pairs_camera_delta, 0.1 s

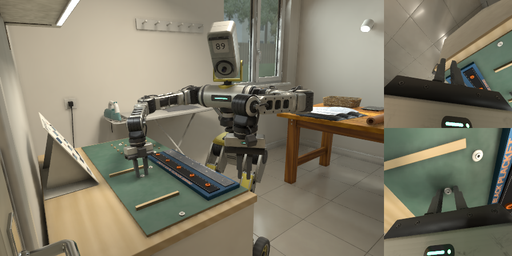R -210 190 988, 10 98 15, 82 -17 54, 27. L 156 139 702, 4 97 25, -96 -3 26, 14. Base. Camera 1245, -4 -97 -25

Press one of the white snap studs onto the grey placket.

R: position x=+0 y=+0 z=+0 | L: position x=+0 y=+0 z=+0 | base forward=+0 left=+0 turn_left=+0.0
